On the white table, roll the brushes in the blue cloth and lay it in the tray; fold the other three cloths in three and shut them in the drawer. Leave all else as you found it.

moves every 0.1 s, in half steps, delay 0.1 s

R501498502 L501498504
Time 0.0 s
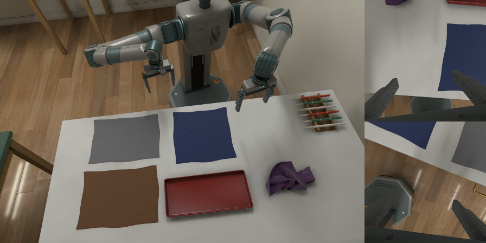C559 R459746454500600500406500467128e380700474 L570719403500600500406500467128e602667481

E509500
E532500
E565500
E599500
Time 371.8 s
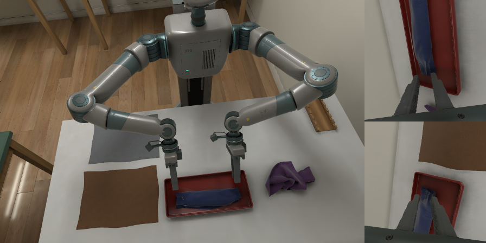C559 R482745317507578438489563577028e396673378 L550746325508578437491563577028e620659392

R477472510542494508500 L526468517543500506500
R477474510542494508500 L524470516543500506500
R479476509540494507500 L523470513541500506500
R482478508536494506500 L521472513536500506500
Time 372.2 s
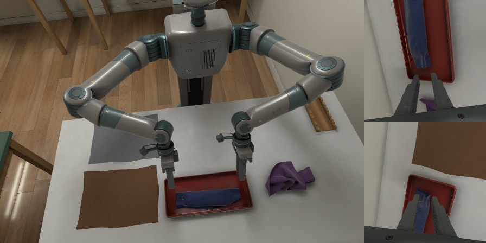C559 R478741318505590457484543589028e396667379 L554742328505590457489544589028e622655395

R484482507530496506500 L519478512531500504500e497492501
R489484506524496505500 L515482510523500503500
L508488507514500502500
hold
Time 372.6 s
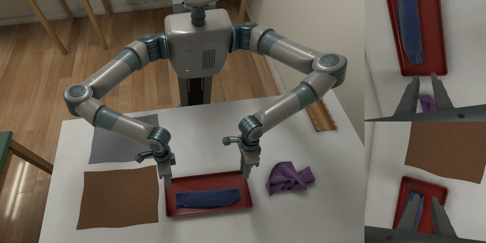C559 R475738319503596473480528594028e399664378 L557738329503596472489528595028e622653395

hold
hold
hold
E505502
E526507
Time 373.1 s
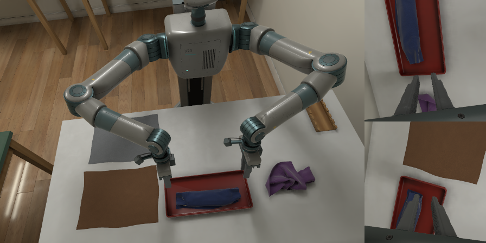C559 R475738319503597474480526594028e399664378 L557738329503597474489526596028e622653395

E558515
E591523
E613528
E618529
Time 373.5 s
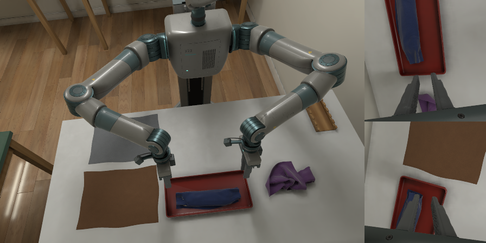C559 R475738319503597474480526594028e399664378 L557738329503597474489526596028e622653395

R500498503 E604526
E573518
hold
hold
